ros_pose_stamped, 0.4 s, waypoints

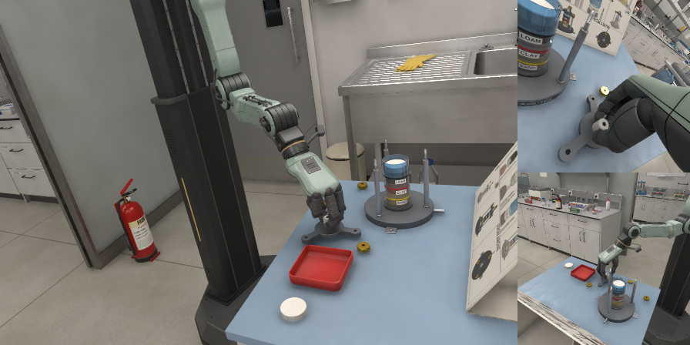R 573 -228 41, 0 0 -100, 91 -41 0, 16, tips 19 37 149, 31 72 150, 8 72 150, -14 52 68. Base. Camera 1067 -914 562, -65 65 -40, 75 64 -19
pose: {position: {x: 0.5732, y: -0.2283, z: 0.0410}, orientation: {x: 0.840, y: 0.542, z: -0.002, w: 0.000}}
gripper: {position: 0.0159}
thumb: {thumb_x: 0.0192, thumb_y: 0.0370, thumb_z: 0.1489}
index: {index_x: 0.0311, index_y: 0.0721, index_z: 0.1503}
middle: {middle_x: 0.0079, middle_y: 0.0719, middle_z: 0.1498}
ring: {ring_x: -0.0136, ring_y: 0.0517, ring_z: 0.0677}
base: {forward: 0.0000, left: 0.0000, turn_left: 0.000}

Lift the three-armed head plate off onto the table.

pose: {position: {x: 0.5733, y: -0.2282, z: 0.0548}, orientation: {x: 0.840, y: 0.542, z: -0.002, w: 0.000}}
gripper: {position: 0.0302}
thumb: {thumb_x: 0.0193, thumb_y: 0.0285, thumb_z: 0.1485}
index: {index_x: 0.0302, index_y: 0.0826, index_z: 0.1503}
middle: {middle_x: 0.0079, middle_y: 0.0820, middle_z: 0.1499}
ring: {ring_x: -0.0136, ring_y: 0.0497, ring_z: 0.0727}
base: {forward: 0.0001, left: 0.0000, turn_left: 0.000}
